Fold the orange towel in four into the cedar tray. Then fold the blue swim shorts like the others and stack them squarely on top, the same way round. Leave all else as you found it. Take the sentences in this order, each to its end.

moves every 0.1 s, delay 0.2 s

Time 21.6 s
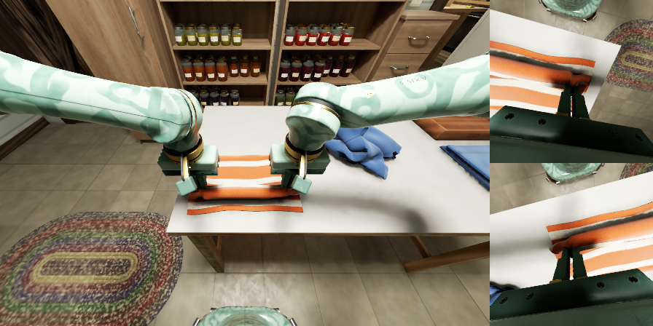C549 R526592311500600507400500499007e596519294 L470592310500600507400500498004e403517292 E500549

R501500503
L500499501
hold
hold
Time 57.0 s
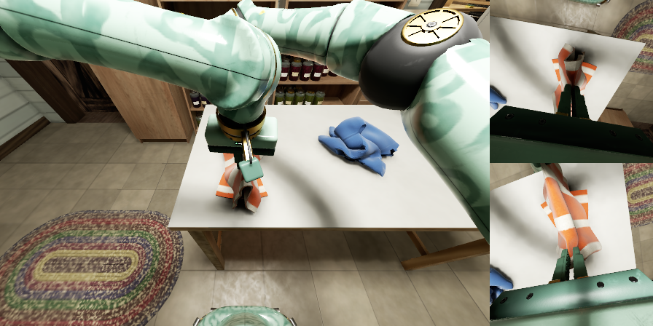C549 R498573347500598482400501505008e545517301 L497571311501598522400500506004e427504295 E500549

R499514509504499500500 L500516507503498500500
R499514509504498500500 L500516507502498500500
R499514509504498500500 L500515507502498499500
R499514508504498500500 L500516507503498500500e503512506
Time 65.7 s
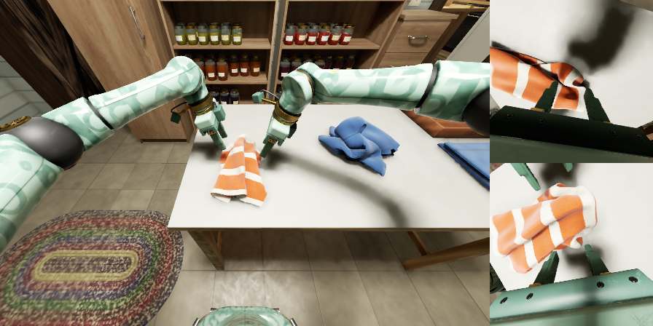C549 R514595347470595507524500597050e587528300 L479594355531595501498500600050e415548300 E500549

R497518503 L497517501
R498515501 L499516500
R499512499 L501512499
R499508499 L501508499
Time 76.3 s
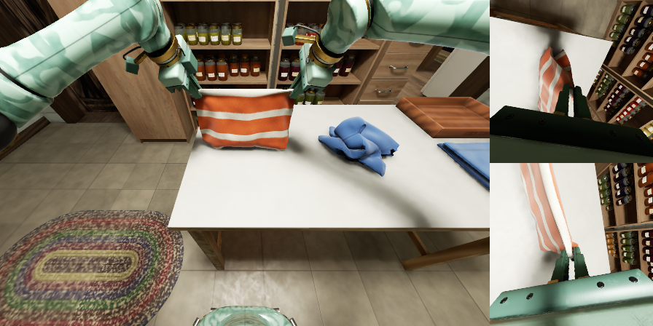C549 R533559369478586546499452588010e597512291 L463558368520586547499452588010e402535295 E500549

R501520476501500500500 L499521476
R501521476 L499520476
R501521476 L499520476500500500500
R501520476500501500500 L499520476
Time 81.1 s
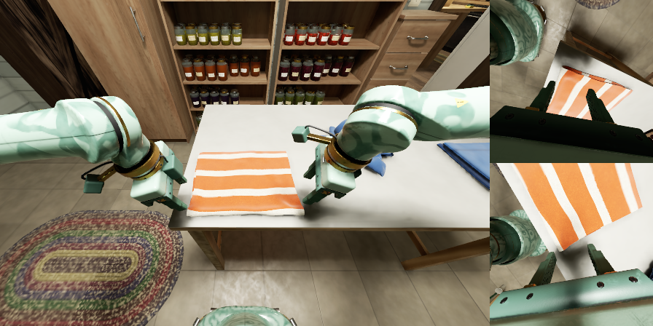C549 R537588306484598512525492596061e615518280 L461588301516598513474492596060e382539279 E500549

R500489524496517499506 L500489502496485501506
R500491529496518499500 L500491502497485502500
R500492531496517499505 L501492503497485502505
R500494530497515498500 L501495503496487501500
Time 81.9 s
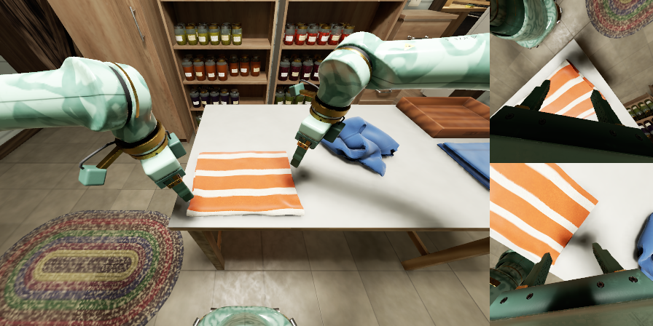C549 R537581328494600506566499575078e604514288 L462581303509599508438499578078e387528283 E500549

R500499502500502500503 L500499500500499500503
hold
hold
hold
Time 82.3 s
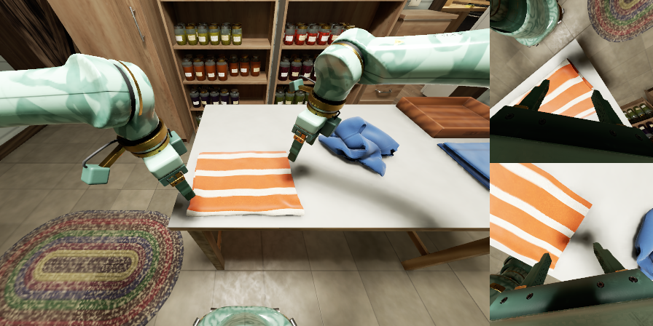C549 R537581331494600506570500571081e601514289 L461581304508599507434499576081e388527284 E500549

R501500500
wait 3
R493500503499503499500 L505500499500496500500
R486500507498506499500 L511500499500492500500
R478501512498511499500 L518502499500488500500
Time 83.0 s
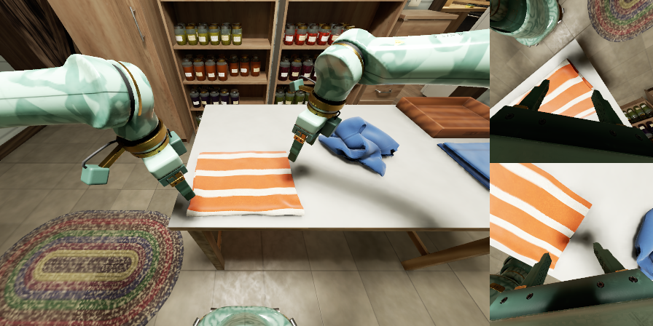C549 R537581331494600506570500572081e601515289 L462581304508599508435499576081e388527284 E500549

R473503515497514498500 L522504499500484500500
R470505516496515498500 L524505498501482499500
R470507515496515498500 L524506498501482499500
R471508514497515498500 L524508498501483499500
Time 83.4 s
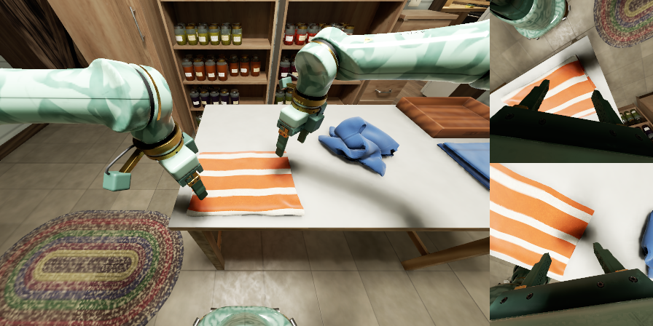C549 R529581336497600503579501561081e591515295 L468582304506599509423499564081e394525288 E500549

R472510512497516498500 L525510499501483499500
R473511511497516498500 L525511499501482499500
R473512511497516498500 L524512499501482499500
R473513510497515498500 L524513498501483499500
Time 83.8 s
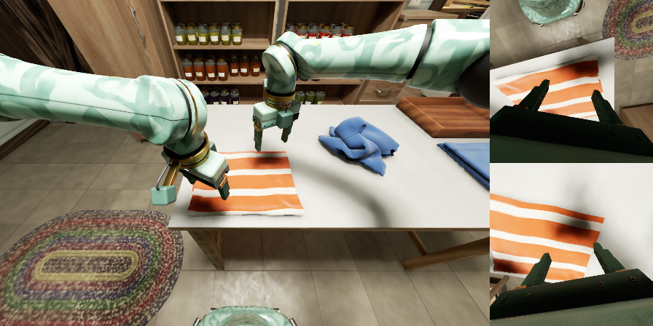C549 R518584341500600498590501544081e575518301 L477585304505599511411499545081e405522294 E500549

R473515509497515499500 L525515498500483499500e530505511
R472519509498515499500 L526518499500484499500
R472522508499514500500 L527522499500486499500
R478524506501511500500 L521524499501489499500
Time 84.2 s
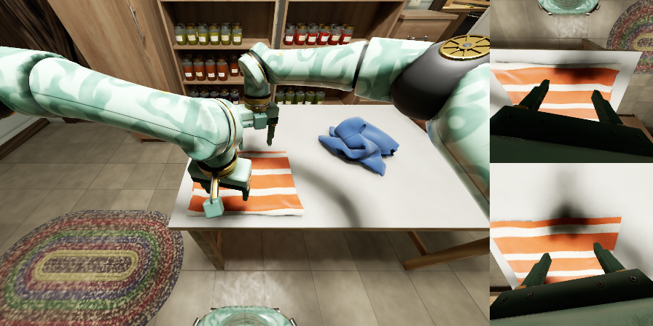C549 R505591346501600492598500520081e559524304 L489591304502599513401500517081e418521300 E500549

R487525503501508500500 L513524499501492500500
R494521501501505500500 L506520500500495500500
R498515500 L502515499
R500508501 L500507499
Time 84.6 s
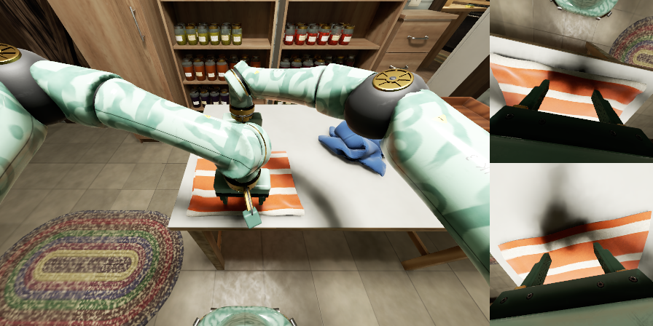C549 R496601349501600490600500504081e548533304 L497601304500599514400500500081e430526303 E500549

L500502499
L500499499500501499497
hold
L500500500500500500500
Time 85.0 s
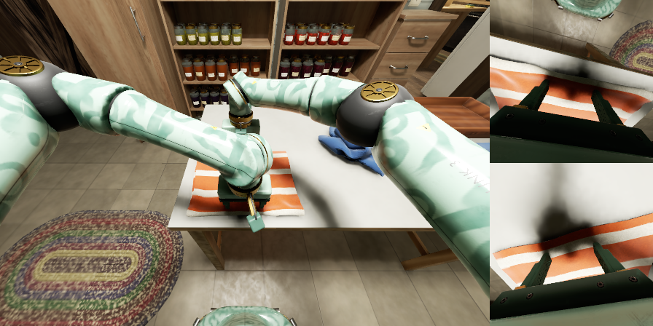C549 R496605349500600491600500502081e547535304 L498605304499599514400500498081e431528303 E500549

L500500500
hold
hold
L500499499500500500503
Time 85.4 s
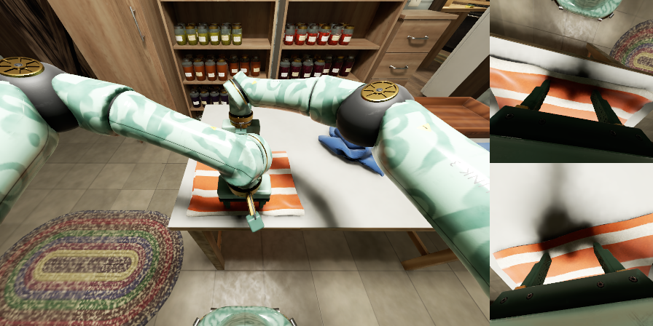C549 R496605349500600491600500502081e547535304 L498605304500599513400500498078e430529303 E500549

hold
R500501499 L500501500
R500503499 L500502500501500500497
R500504499 L500503499
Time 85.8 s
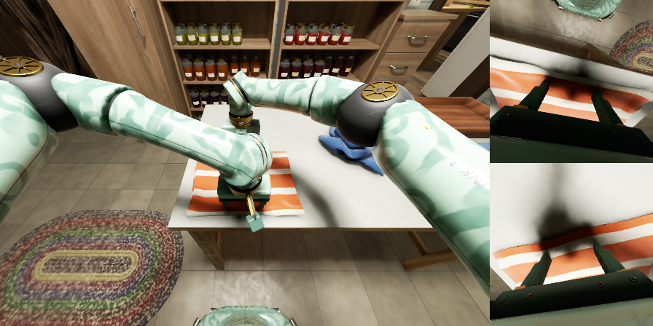C549 R496605349500600491600500502081e547535304 L498605304500599513400500498081e430529303 E500549

R501503499500500500497 L500503499500500500500
R500503499500500500496 L500503499
R500504500 L500503500
R500504500500500500503 L500503500
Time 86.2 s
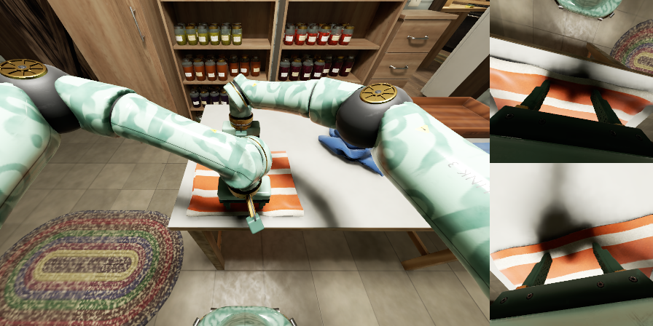C549 R496606349500600491600500502077e547536304 L498606304500599514400500498078e431529304 E500549

L500503500500500500503
hold
hold
hold
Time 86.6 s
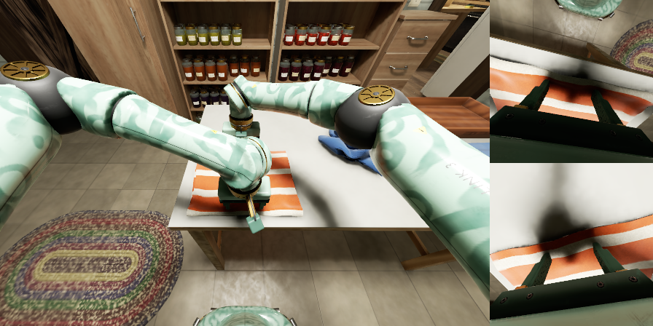C549 R496607349500600491600500502079e547537305 L498607304500599514400500498080e431530304 E500549

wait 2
R500503500500500500490 L500502499500500500490
R500503500500500500490 L500503499500500500490
L500503500500500500496
R500503499500500500503
R500503499500500500494 L500503500500501500492
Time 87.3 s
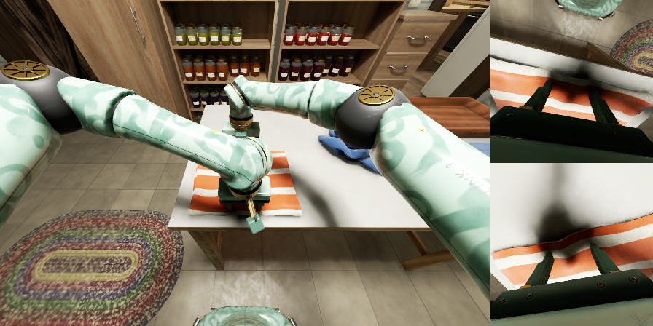C549 R496607349500600491600500502070e547537305 L498607304500599514400500498071e431530304 E500549

hold
R501503500
hold
R500503500499500500492 L499503500500500500492
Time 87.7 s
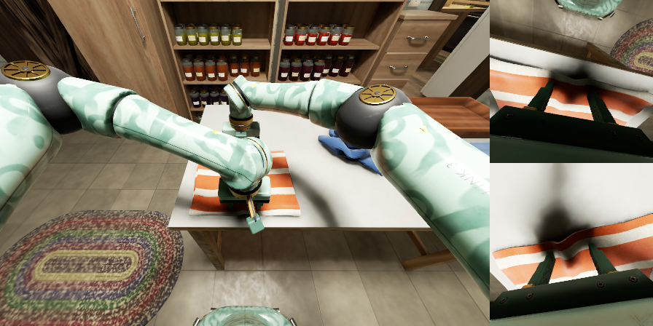C549 R496607349500600492600500502065e547537305 L498607304500599514400500499064e431530304 E500549

hold
hold
hold
R500503500500500500492 L500503499499500500492
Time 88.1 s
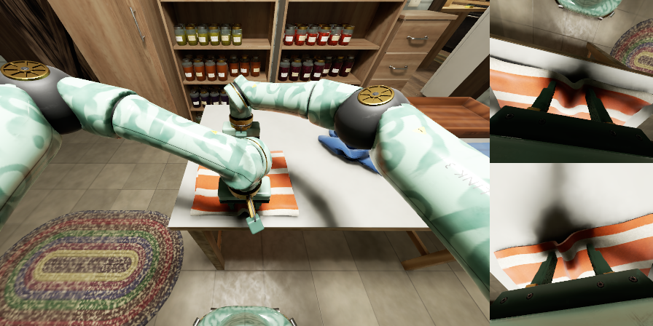C549 R496607349500600491600500502057e547537305 L498607304500599514400500499057e431530304 E500549

hold
hold
hold
R500504500500499500492 L500503500500500500493
hold
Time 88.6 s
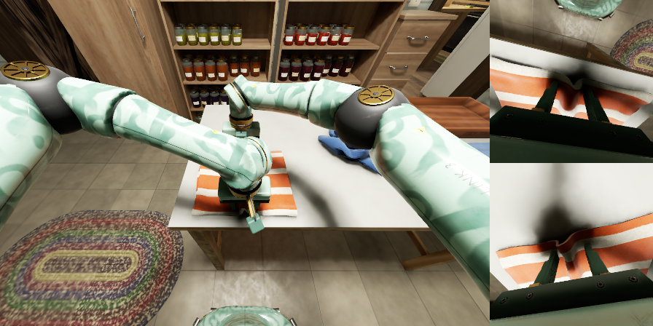C549 R496607349500600491600500502050e547537305 L498607304500599514400500498049e431530304 E500549

R501503500
hold
R500503500500500500492 L500504500500500500490
L499503500500500500490
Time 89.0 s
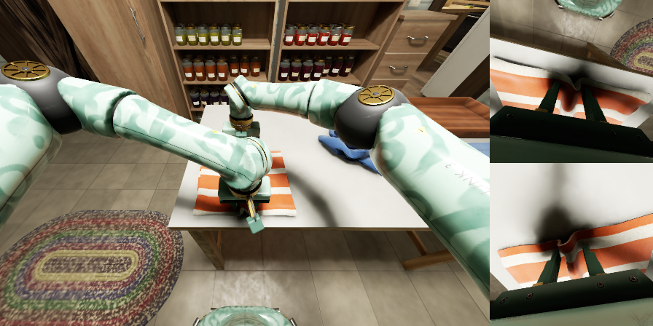C549 R496607349500600491600500502042e547537305 L498607304500599514400500498043e431530304 E500549

hold
R500504500
R500504500500500500492 L500503499500500500494
R500503500
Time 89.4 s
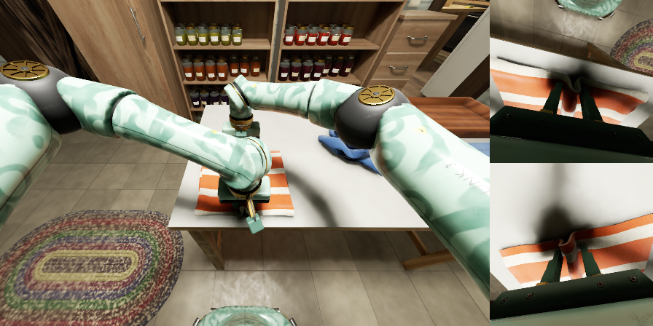C549 R496607349500600491600500502035e547537305 L498607304500599514400500498034e431530304 E500549

L500504500499500500494
hold
R500504500500500500492 L500503499500500500490
L500503500500500500490
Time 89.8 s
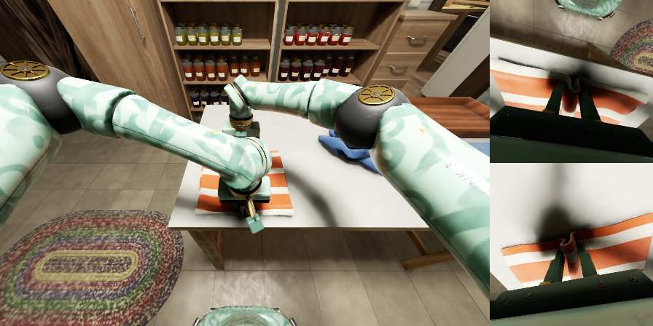C549 R496607349500600491600500502028e547537305 L498607304500599514400500498030e431530304 E500549

R501503500 L499503500500500500490
hold
R500503500500500500490 L500504499
R500504500500500499490
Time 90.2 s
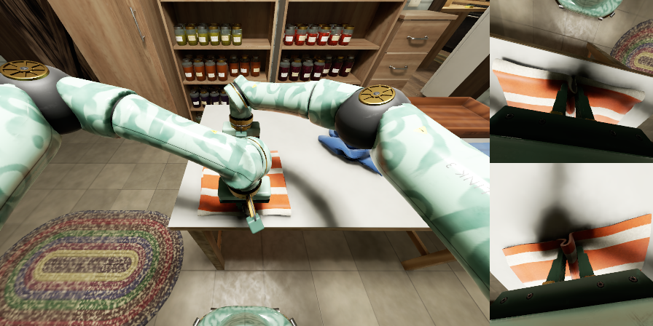C549 R496607349500600491600500502021e547537305 L498607304500599514400500498015e431530304 E500549

R500504500 L499503499
L499503499499500500509
R500503500500500500492 L500503499499500500490
hold
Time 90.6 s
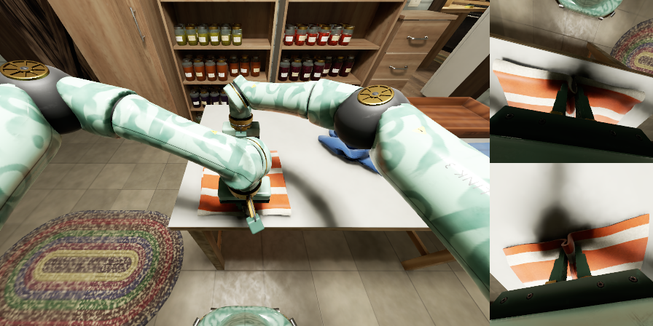C549 R496607349500600491600500502016e546537305 L498607304500599515400500498015e431530304 E500549

L499504499500500500496
hold
R500504500500500500493 L499503499499500501494
hold
